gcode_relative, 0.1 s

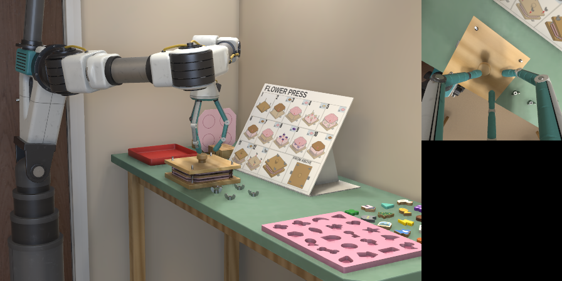R 454 -236 104, 0 0 -100, 7 -100 0, 50, tips 0 -31 199, 27 16 199, -27 16 199. Base. Camera -489 -1997 518, 47 86 -19, 88 -48 0

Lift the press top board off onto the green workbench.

G91 G1 X0.4 Y3.1 Z0.1 A0.2 B-0.1 C-0.6 S50.0
